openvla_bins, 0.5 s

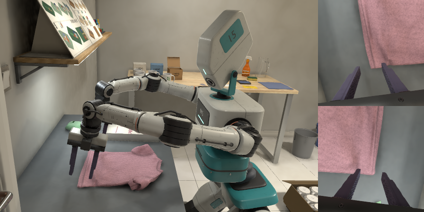R -296 168 1215, -26 92 29, -96 -23 -13, 60. L -285 245 995, -26 91 33, 96 23 13, 60. Base. Camera 632, 5 -94 -33

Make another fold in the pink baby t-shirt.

152 104 137 108 124 127 119 154 114 108 147 130 131 120 128 128 128
